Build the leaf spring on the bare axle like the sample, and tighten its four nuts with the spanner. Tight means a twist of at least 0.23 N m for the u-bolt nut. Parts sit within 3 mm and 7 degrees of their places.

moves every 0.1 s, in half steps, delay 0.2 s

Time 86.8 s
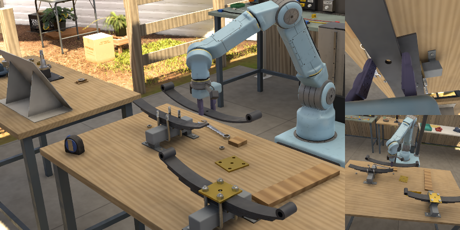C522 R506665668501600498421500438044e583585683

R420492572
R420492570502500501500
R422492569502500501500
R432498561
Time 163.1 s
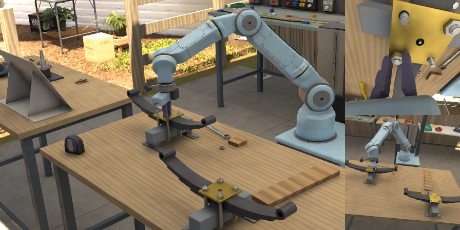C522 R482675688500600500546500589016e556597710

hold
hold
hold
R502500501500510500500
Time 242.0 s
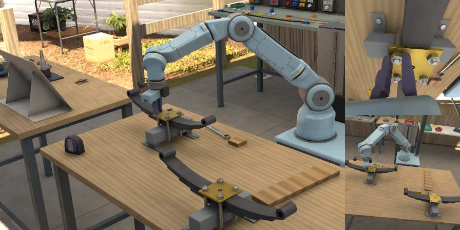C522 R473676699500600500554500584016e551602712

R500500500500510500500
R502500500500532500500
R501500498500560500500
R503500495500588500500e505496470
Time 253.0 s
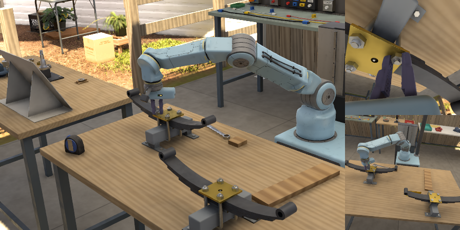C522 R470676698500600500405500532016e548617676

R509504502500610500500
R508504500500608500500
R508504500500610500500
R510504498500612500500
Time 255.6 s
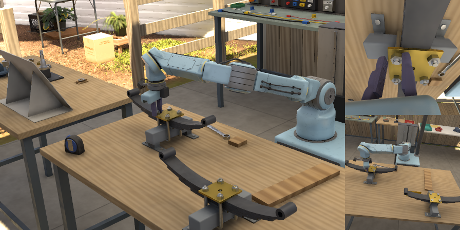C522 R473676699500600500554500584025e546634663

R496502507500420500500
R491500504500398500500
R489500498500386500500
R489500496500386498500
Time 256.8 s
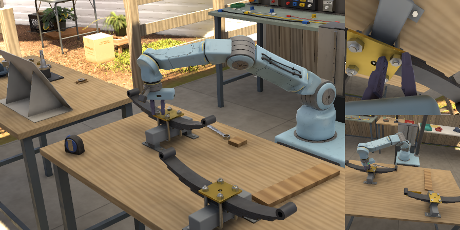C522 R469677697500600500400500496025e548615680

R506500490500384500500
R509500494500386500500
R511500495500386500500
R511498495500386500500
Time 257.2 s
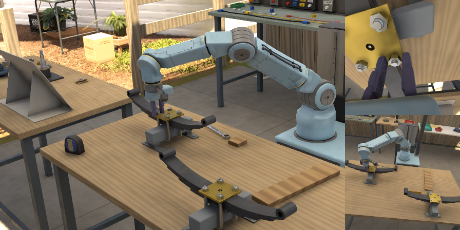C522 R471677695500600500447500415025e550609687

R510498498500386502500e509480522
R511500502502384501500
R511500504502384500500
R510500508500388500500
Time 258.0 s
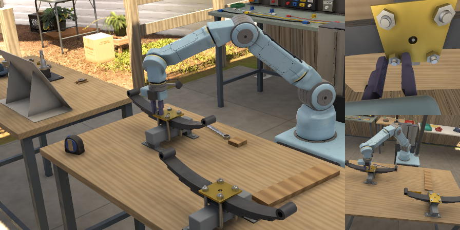C522 R475676696500600500592500460025e553602700

R495500505500456500500
R498500500500484500500
hold
hold
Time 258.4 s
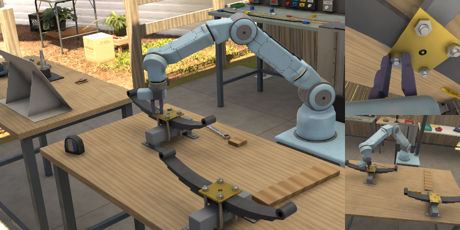C522 R474676697500600500600500495017e552602704

hold
R502500500500502500490
hold
hold
hold
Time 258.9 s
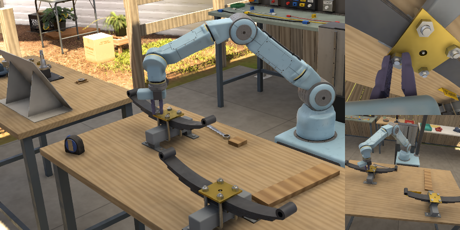C522 R474676697500600500600500496016e552602704

R502500500500504500500
R501500498500524500500
R501500496500550500500
R499500494500578500500
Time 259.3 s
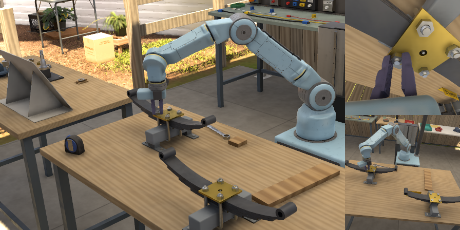C522 R474676697500600500599500489016e552602703

R498502492500600500500
R496502493498608500500
R497502495498612500500
R495502495500612500500e497514462
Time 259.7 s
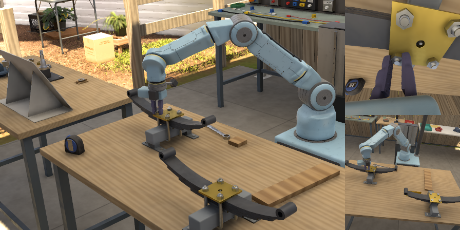C522 R473676696500600500570500429016e552603698

R495502497500612500500
R493502497500610500500
R494502499500610498500
R494502501498612499500
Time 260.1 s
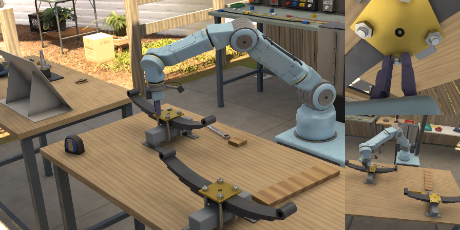C522 R472676695500600500495500400016e551606690

R497502503498610500500
R497502503500610500500e494524466
R497502505500610500500
R499502504500610500500
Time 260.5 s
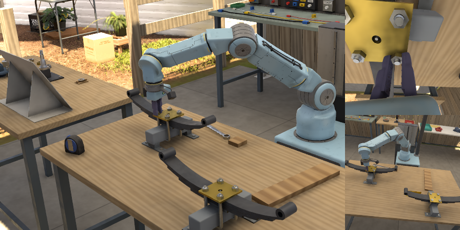C522 R470676696500600500429500429016e550610684

R501502506498610500500
R503504505498610500500
R503504505500612500500e494530466
R505504505500612500500
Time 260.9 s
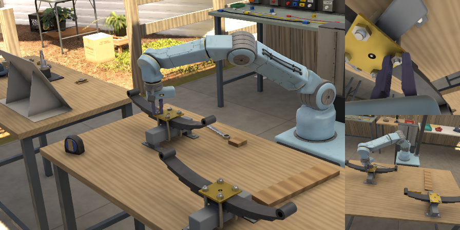C522 R470676697500600500400500504016e549615678

R507504504500612500500
R509504502500610500500
R509504502500612500500e496538466
R510504500500610500500e496542466
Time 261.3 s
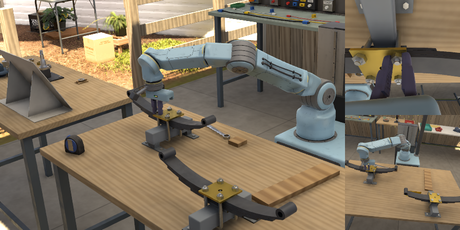C522 R471676699500600501436500577016e548622672

R510504500500608500500e497540468
R508504498500584500500e497532476
R505504497500560500500
R505504497500548500500
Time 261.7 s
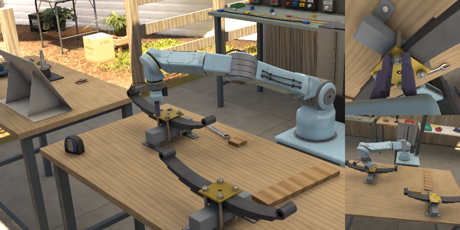C522 R472676699500600500517500599016e546629666

R505504497500544500500
R505504497500546500500
R505506497500544500500
R503506497500528500500
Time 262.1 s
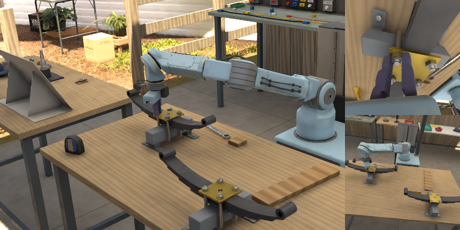C522 R473676699500600500551500586016e546633664

hold
hold
R500500500500500500500
hold
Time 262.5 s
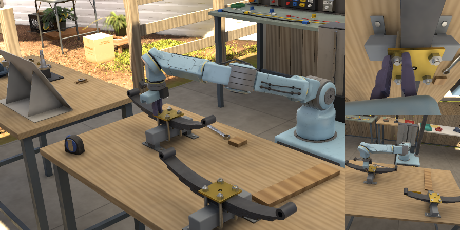C522 R473676699500600500562500579016e546635663

hold
hold
R500500500500500500510
hold
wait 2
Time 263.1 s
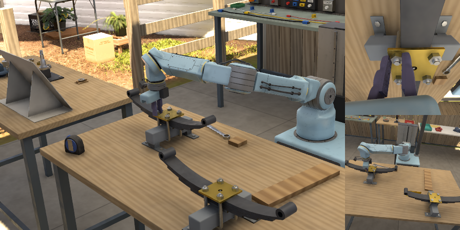C522 R473676699500600500562500579026e546635663

hold
R502488500500498500500
R505470503500498500504
R507454504500498500500
R505450505500496500500
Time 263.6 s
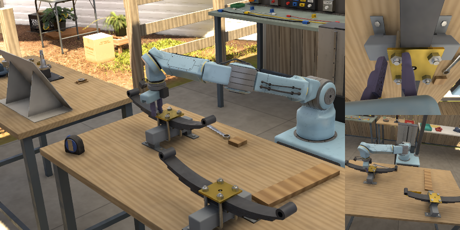C522 R474673699500600500561500579028e546633664

R512462506500478500500
R524484513500456500500
R537496518500434500500
R546498522500416500500
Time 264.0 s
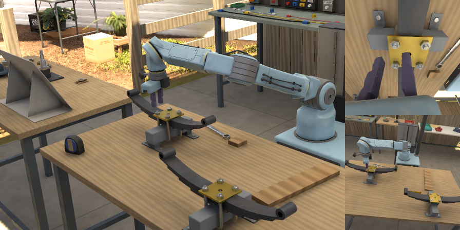C522 R476666700500600500551500586030e550625666

R553498525500408500500
R551498527500406500500
R551498527500404500500
R551498527500404500500
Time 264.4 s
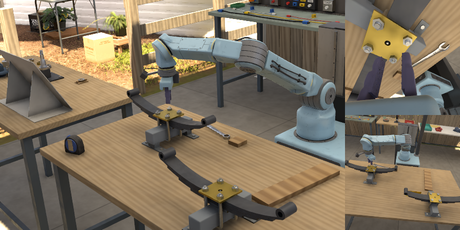C522 R487665706500600500482500598030e559611667

R551498525500406500500
R551498527500406498500
R551498527500406498500e543444543
R551500525500406500500e546448547
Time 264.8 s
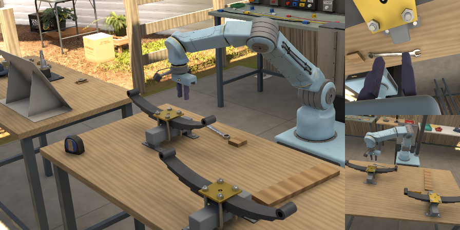C522 R499665712500600499421500562030e570596675

R553502525500408500500e547450553
R551504527500410500500e543456554
R542516521500422500500
R535536517502434500500
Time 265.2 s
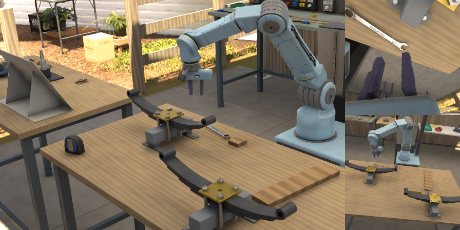C522 R509666716500600499400500505030e580585686

R525560513502452500500
R516578509500468500500
R509586504500484498500
R503582503
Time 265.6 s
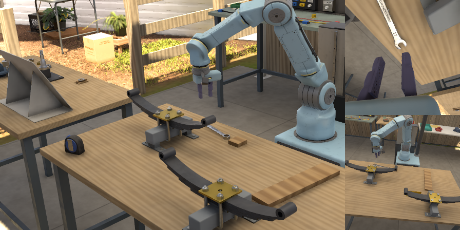C522 R516678720500600499409500459030e579584691

R500568500500500500500
R500546500
R500522500
R500508500
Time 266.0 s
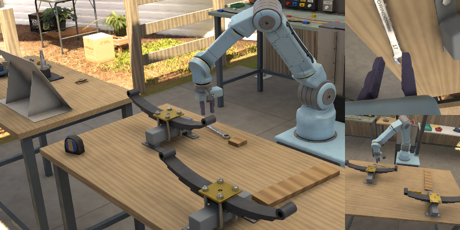C522 R517692720501600499410500457030e571589690

hold
hold
R505516497
R511534495
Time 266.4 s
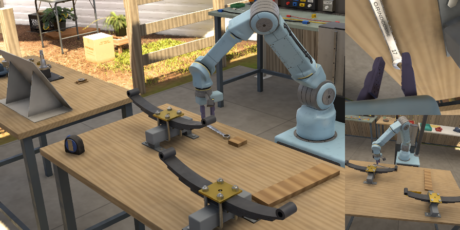C522 R517693720501600499410500457030e571589690

R513542495
R513542495
R510532498500498500500
R508522500
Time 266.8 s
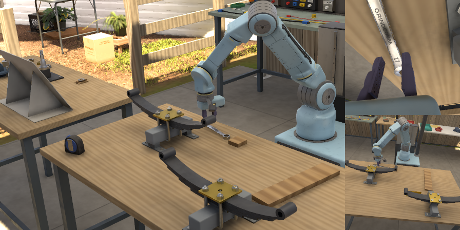C522 R519702719501600499410500457030e567592689

hold
R502504501
R500506502500500500470
hold
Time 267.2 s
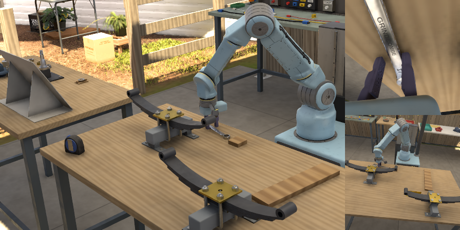C522 R520704719501600499410500456030e566592689

hold
hold
hold
hold
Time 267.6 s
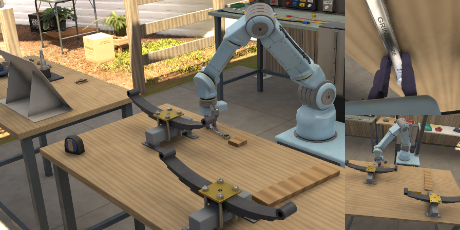C522 R521704719501600499410500456018e566593689

R498498500
R498484500
R500466500
R500452500
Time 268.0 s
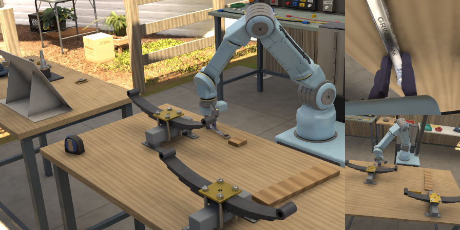C522 R521704719501600499410500456018e567592690

R500456498
R500468500
R500482500
hold
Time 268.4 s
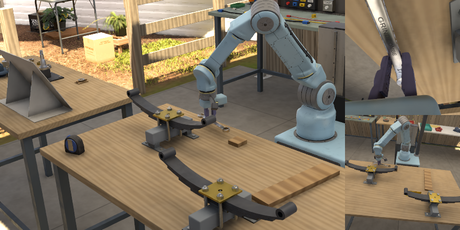C522 R521694719501600499410500456018e573588690

R500498500
hold
hold
R500474500
R500448500
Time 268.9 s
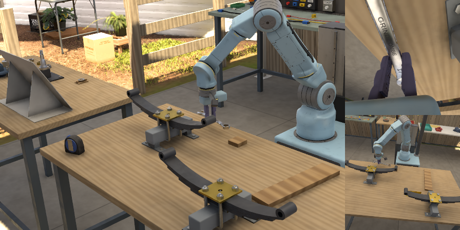C522 R521693719501600499410500456018e573588690

R498424500500494500500
R492416500500486500500
R486424503500472500500
R481444504500458500500
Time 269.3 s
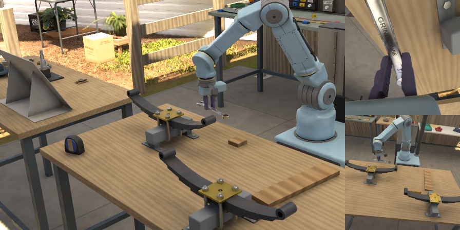C522 R520678719500600499412500452018e582582693

R473470506500446500500
R467486508500436500500
R463496509500430500500
R463500509500428500500
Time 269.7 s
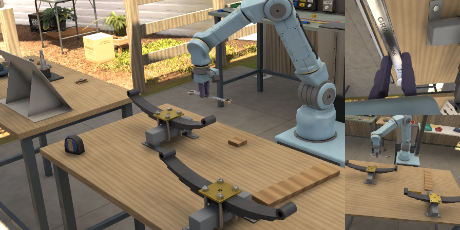C522 R513670721501600499443500418018e582581697

R463500509500426500500
R463500509500428500500
R463498509500428500500
R463498509500428502500
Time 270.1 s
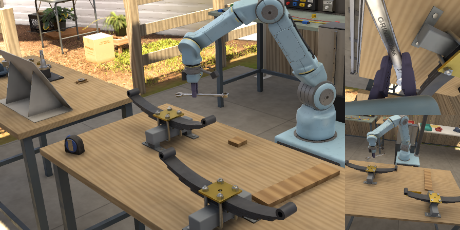C522 R505670723502600500495500400018e576583702

R465500508498428500500
R465500508498426500500
R463500509500426500500e473516515
R463498509500428502500
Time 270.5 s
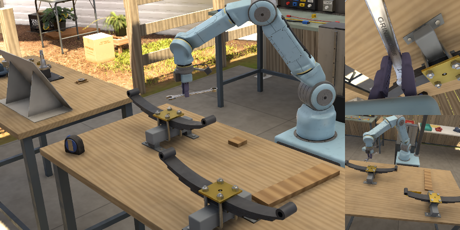C522 R497670725502600499549499413018e570586707

R463498509500428502500
R465498510500428500500
R464500506500428500500
R463500509500426500500
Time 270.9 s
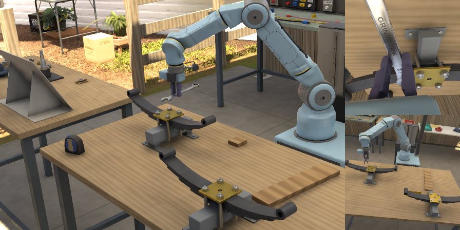C522 R489670727502600500587499451018e564590711

R463498510500426500500
R465500508500430500500
R471508507500442500500
R477516505500456500500
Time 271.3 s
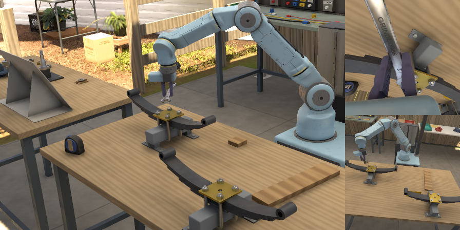C522 R482670728502600500600498497018e558594717

R486522503498474500500
R496524501
R500516500500498502500
hold
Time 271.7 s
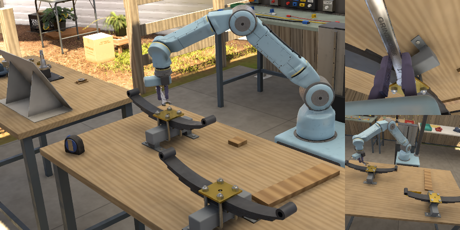C522 R479675729502600500598498519018e555598719

hold
hold
R500502498498500500500
hold
R501502494498500500500
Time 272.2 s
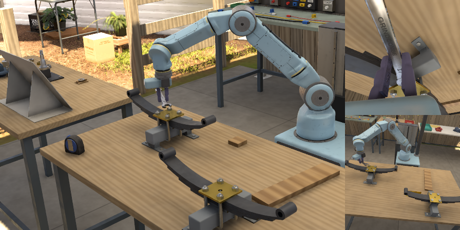C522 R479676729501600500598499519018e555598719

R502502491
R502502491
R503500493
R505498497500502500500
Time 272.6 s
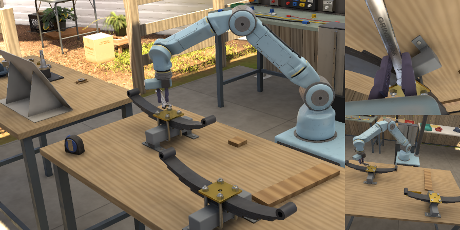C522 R479676728501600499598500519018e555597719

R508498500500506500500
R513498501500514500500
R518500500500522500500
R520498497500524500500
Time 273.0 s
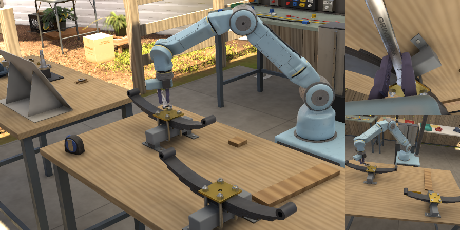C522 R481676727500600499599500513018e556596718

R519498496500522498500
R515498494500516498500
R509500494500508500500
R503500495500502500500
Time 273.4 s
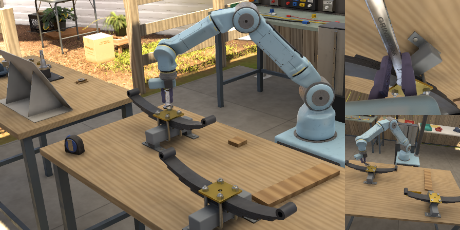C522 R484676726501600499600499496018e559594716

hold
hold
R503498495
R502498489
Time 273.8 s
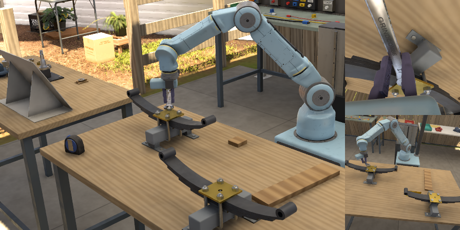C522 R485676725501600498600499495018e559594716

R501500487
R502500489500502500500
R507500494500510500500
R512498497500520500500
